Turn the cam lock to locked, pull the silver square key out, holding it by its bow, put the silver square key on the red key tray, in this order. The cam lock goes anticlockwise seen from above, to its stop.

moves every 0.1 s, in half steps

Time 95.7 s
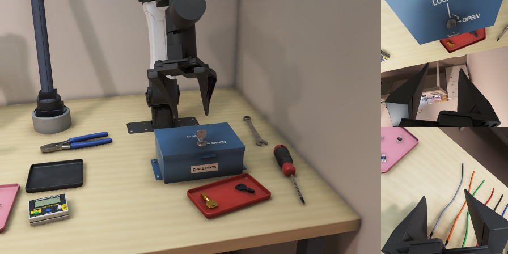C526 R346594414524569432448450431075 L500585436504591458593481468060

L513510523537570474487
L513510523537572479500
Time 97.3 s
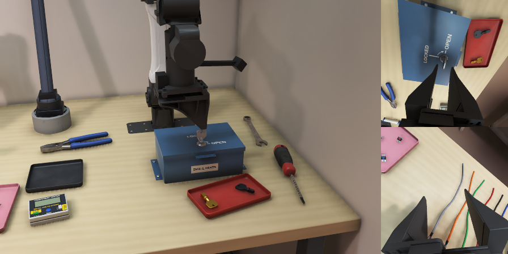C526 R346594414524569432448450431075 L505594445501600503519503402020

L501538497504504499500
L502530499
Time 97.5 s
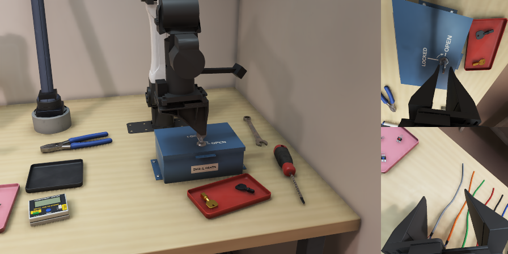C526 R346594414524569432448450431075 L505597445501600504518503402020

L502518499502502499500
hold
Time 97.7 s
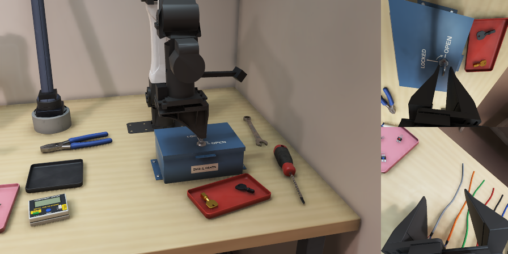C526 R346594414524569432448450431075 L506599444501600504518504402020

hold
L500502500500500500480
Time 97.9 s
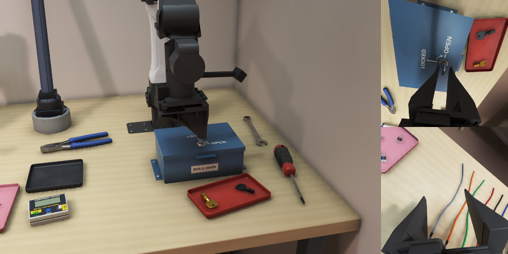C526 R346594414524569432448450431075 L506599444501600504518504402019

hold
hold
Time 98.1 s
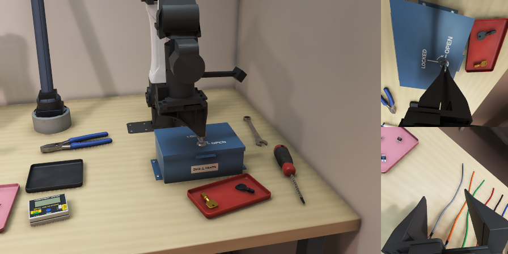C526 R346594414524569432448450431075 L505599445501600505518504402002

L499502498500502500500
hold
L501502497
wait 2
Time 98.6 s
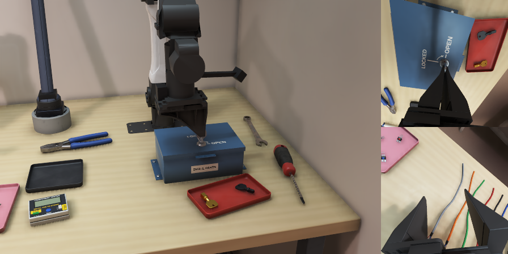C526 R346594414524569432448450431075 L505599445501600505517504402002

L501502497499476498500
L501502497499448496500
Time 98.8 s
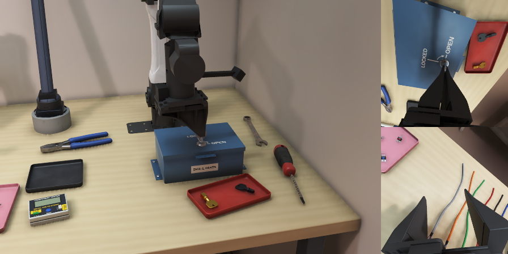C526 R346594414524569432448450431075 L506599445501600505528504404002

L499502498499422496500
L499502498499404496500
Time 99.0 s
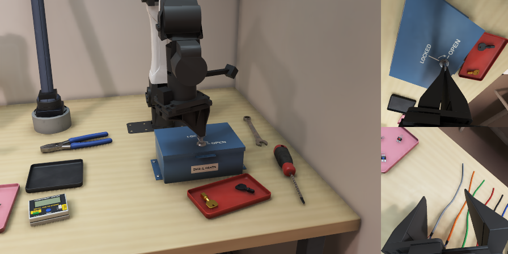C526 R346594414524569432448450431075 L506599445502600505553503415002

L499502498499394496500
L498502501498394494500
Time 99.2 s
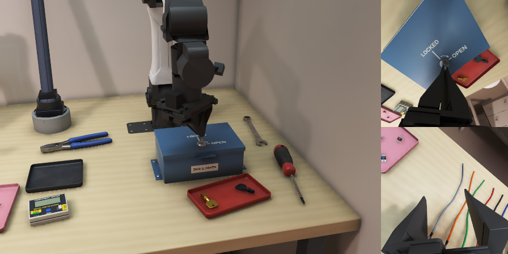C526 R346594414524569432448450431075 L506599445502600505580502440002

L500502500498394494500
L499504498497398497500
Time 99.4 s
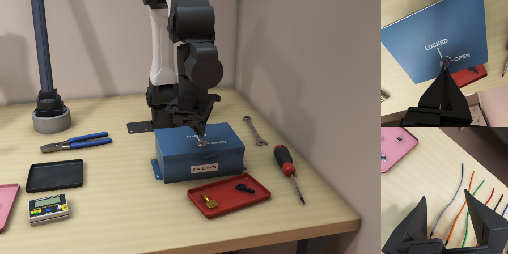C526 R346594414524569432448450431075 L506598445502600505596500471002

L499504498497408497500
L499504498499420496500
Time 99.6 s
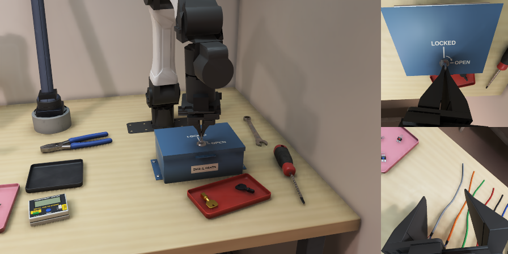C526 R346594414524569432448450431075 L505598446502600504600498501002

L501504497499440498500
L501504497500456500500
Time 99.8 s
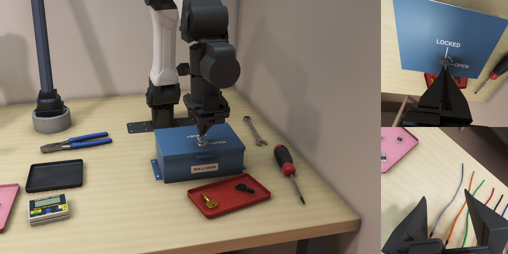C526 R346594415524569432448450431075 L505598446501600505598498519002

L501504497500474500500
hold
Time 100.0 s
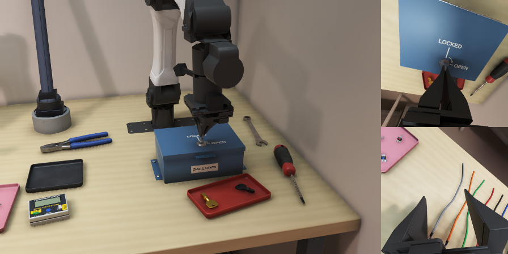C526 R346594414524569432448450431075 L505598446501600505597498525002

L503504497499494498500
hold
L501504497500496500500
L501500497500504500500
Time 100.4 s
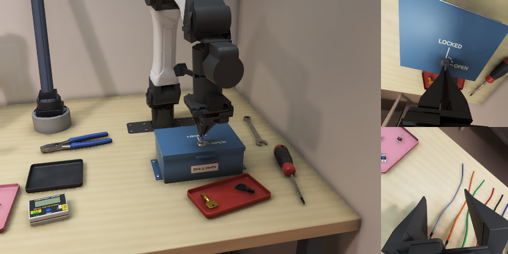C526 R346594414524569432448450431075 L505598446501600505597498525002

L502496499500510500500
L502484499500510500500
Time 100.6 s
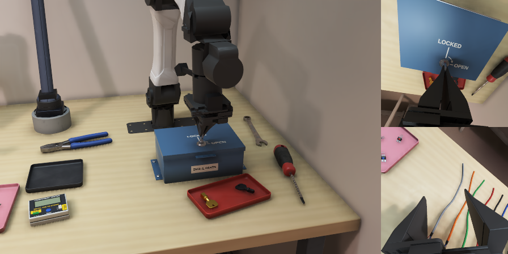C526 R346594414524569432448450431075 L505598446501600505598498522002

L502472499499506498500
L504458499
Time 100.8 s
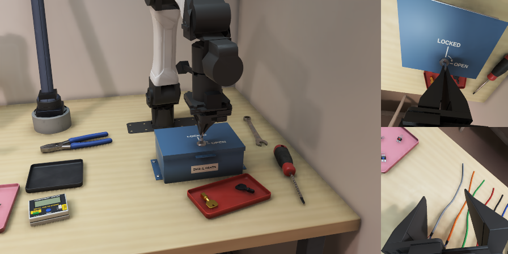C526 R346594414524569432448450431075 L505596446501600505598499519002

L503452501499502498500
L501464502
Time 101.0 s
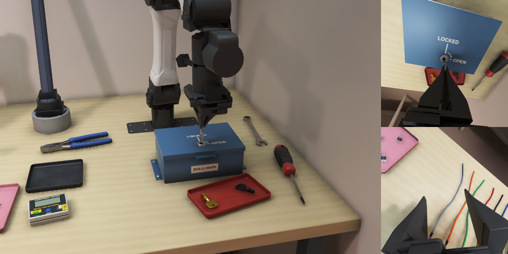C526 R346594414524569432448450431075 L505592446501600505598498519002

L501482502
hold
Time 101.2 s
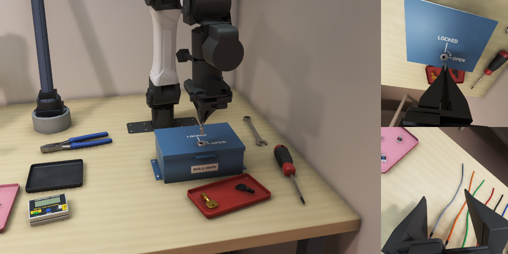C526 R346594414524569432448450431075 L505591446501600505598498518002

hold
L516492476499512487500
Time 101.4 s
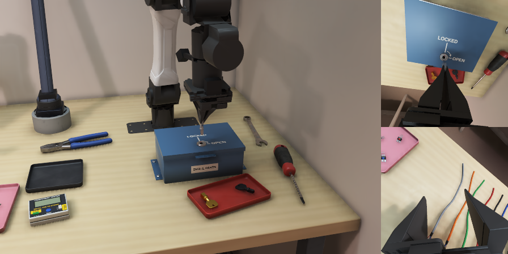C526 R346594414524569432448450431075 L505590446501600505598498518002

L530490451502522473500
L540498432505530464500
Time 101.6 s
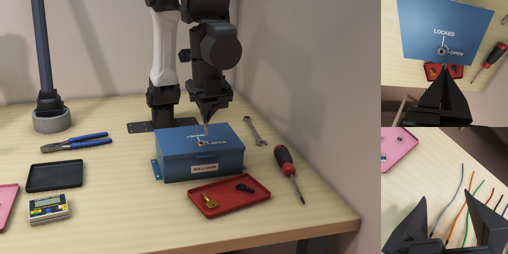C526 R346594414524569432448450431075 L508589441509599505599490512002

L544512428506534461500
L546528427506534461500
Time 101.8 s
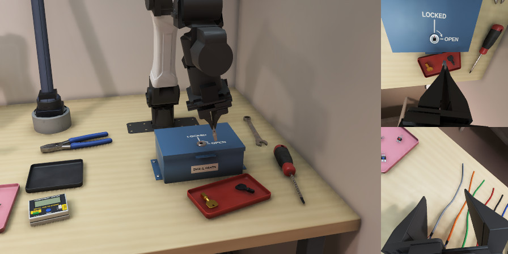C526 R346594414524569432448450431075 L512590435523597505597477500002

L544542426505534459500
L537558431505536459500
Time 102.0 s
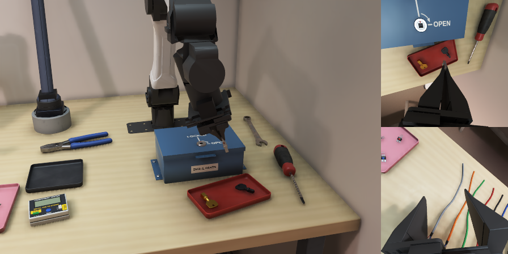C526 R346594414524569432448450431075 L517594428536593504593465489002

L528570441505536459500
L518574460507532463500
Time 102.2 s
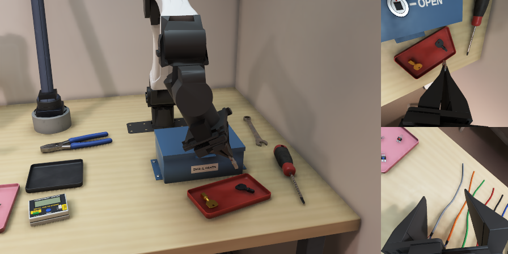C526 R346594415524569432448450431075 L520601421549587499585452477002

L509572475505526470500
L506560487503516481500
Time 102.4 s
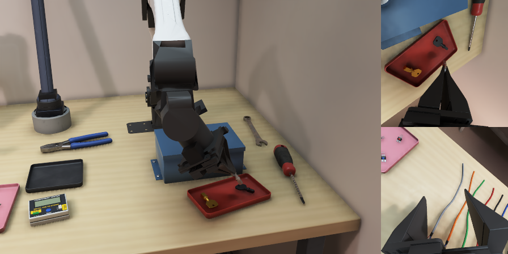C526 R346594414524569432448450431075 L521606419556583497578445470002

L504548494
L504532499
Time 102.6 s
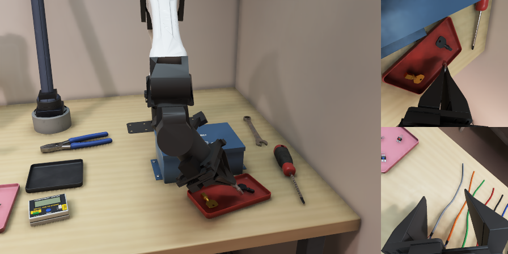C526 R346594414524569432448450431075 L521612418560580494574442467002

L500524500
hold
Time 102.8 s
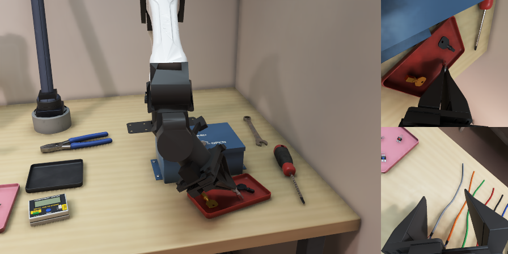C526 R346594415524569432448450431075 L522614418560579494574441467002

hold
hold
L501510502504500499517
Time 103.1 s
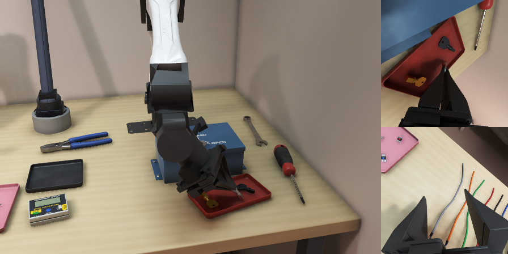C526 R346594414524569432448450431075 L522614417561579494574441467002

hold
hold
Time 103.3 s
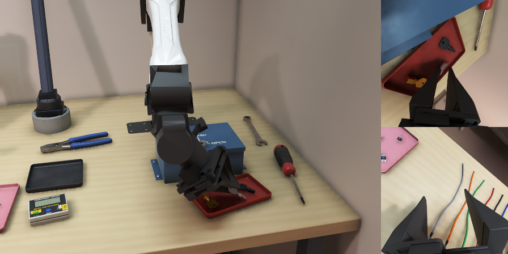C526 R346594414524569432448450431075 L522615418561579495573441466019

hold
L498500501500500500500
